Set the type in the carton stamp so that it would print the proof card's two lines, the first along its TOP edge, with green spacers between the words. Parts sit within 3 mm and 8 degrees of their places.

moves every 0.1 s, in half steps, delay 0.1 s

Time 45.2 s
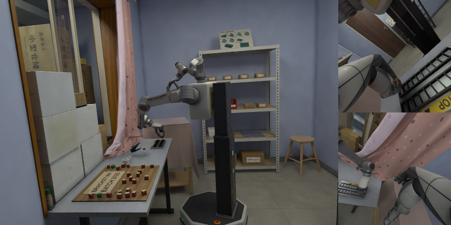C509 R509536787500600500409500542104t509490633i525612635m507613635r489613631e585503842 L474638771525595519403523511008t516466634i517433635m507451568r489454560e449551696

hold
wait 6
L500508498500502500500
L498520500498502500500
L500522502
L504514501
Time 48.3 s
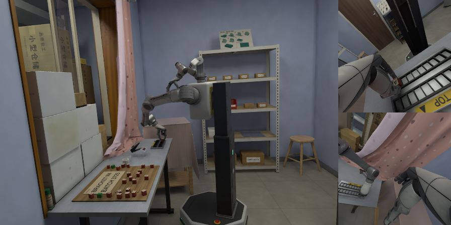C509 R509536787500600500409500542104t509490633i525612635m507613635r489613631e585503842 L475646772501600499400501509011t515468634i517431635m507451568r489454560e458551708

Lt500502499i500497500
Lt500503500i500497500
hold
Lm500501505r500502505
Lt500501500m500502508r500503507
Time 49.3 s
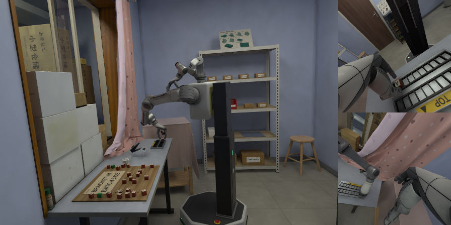C509 R509536787500600500409500542104t509490633i525612635m507613635r489613631e585503842 L475643772500600499400501510016t515472634i516426636m507453578r489457570e457548707

L491464453500486500500
L484476421500476500500
L479486396500468500500
L476492378500462498500
L475496370500458498500
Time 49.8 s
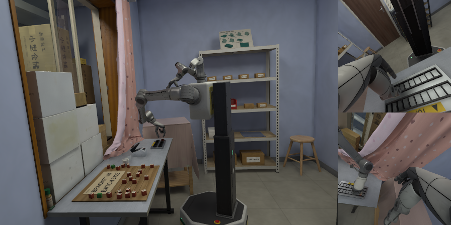C509 R508536787500600500409500542104t509490633i525612635m507613635r489613631e585503842 L471635753500600499401499489016t515472634i516426635m507453580r489457571e441533682

L475498368500458498500
L474498366500458498500
L475500368500458498500
L475500368500460500500
L475500368500460500500
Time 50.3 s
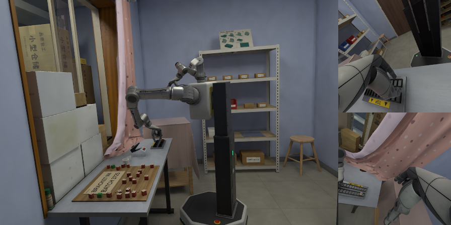C509 R509536787500600500409500542104t509490633i525612635m507613635r489613631e585503842 L465635722501600499411500454016t515472634i516426635m507453580r489457571e434528650

L475500368500458498500
L475498368500458500500
L475500368498460500500
L475500370498460498500
L475500370500458500500
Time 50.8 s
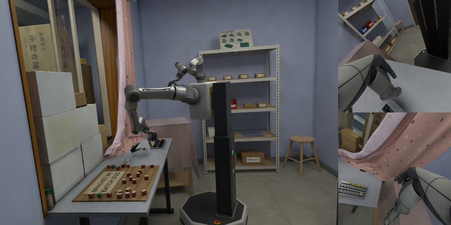C509 R508536787500600500409500542104t509490633i525612635m507613635r489613631e585503842 L458635686501600500435500424016t515472634i516426635m507453580r489457571e442524608

L475500370500458500500
L475498370498458500500
L475498370498458500500
L475500370500458500500
L473500371500458500500
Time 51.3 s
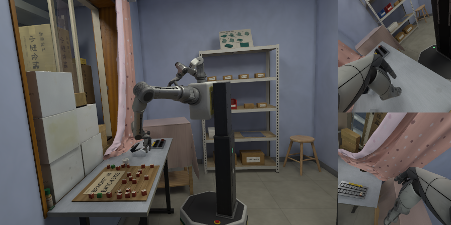C509 R508536786500600500409500542104t509490633i525612635m507613635r489613631e585503842 L451635651501600500470501405016t515472634i516426635m507453580r489457571e465522576

L473500373498458502500
L475500372498458502500
L475500370498460500500
L475498370498458500500
L475498374498458502500
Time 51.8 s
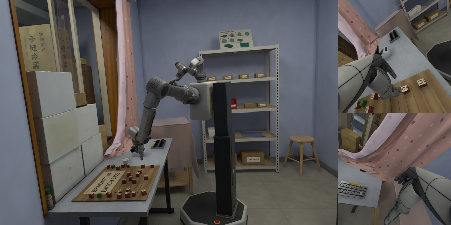C509 R508536786500600500409500542104t509490633i525612635m507613635r489613631e585503842 L444635615501600501509501400016t515472634i516426635m507453580r489457571e486516562

L475500374498458502500
L475500372498458500500
L475500372498458500500
L475500372498458502500
L475500372498458502500
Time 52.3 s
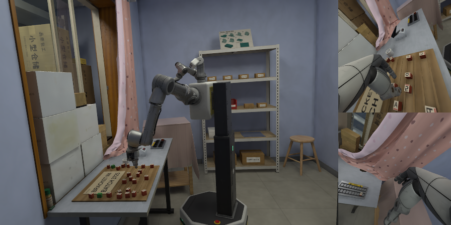C509 R508536786500600500409500542104t509490633i525612635m507613635r489613631e585503842 L437635580501600501547500412016t515472634i516426635m507453580r489457571e492512560

L475500372498458500500
L473500375498458500500
L473500375498458500500
L474504377498458500500
L475508382498460500500
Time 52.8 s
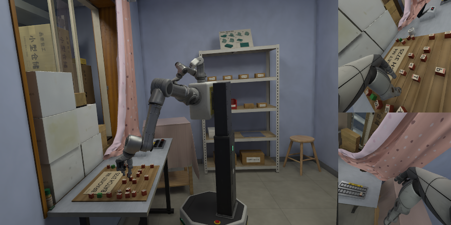C509 R508536786500600500409500542104t509490633i525612635m507613635r489613631e585503842 L430635544500600501577500437016t515472634i516426635m507453580r489457571e490517560

L479514398498466500500
L484520419498472500500
L488522449498480500500
L494522475498490500500
L499520492498496500500
